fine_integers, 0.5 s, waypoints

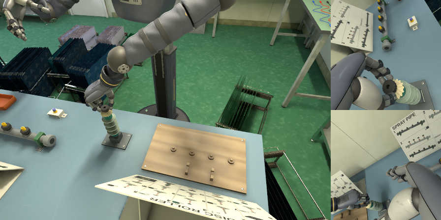R 510 -99 436, -1 90 -44, 93 -15 -33, 96, tips 15 -12 123, 21 106 124, 4 106 125, -13 107 122, -28 104 102. L 550 168 196, -1 0 -100, -53 85 1, 22, tips 15 -27 124, 25 -64 126, 7 -64 125, -10 -42 56, -22 -42 51. Base. Camera 840 617 676, -57 -38 -73, -51 86 -4
50984,-9922,43595,-17329,-11974,-7380,9600,1494,-1206,12306,2111,10567,12423,395,10634,12532,-1255,10670,12162,-2815,10437,10222,55044,16842,19621,8571,-30170,-96,2155,1540,-2739,12438,2454,-6368,12573,665,-6419,12520,-1037,-4213,5640,-2191,-4168,5117,0,0,0

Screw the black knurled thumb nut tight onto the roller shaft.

51019,-9978,43585,-17321,-11978,-7390,9600,1492,-1200,12307,2112,10562,12425,393,10631,12533,-1256,10666,12164,-2816,10434,10224,55058,16908,19618,-2287,-31284,-51,663,1601,-4223,12055,2311,-5632,12370,635,-5802,12272,-1055,-4229,5608,-2153,-4173,5127,3,1,-1
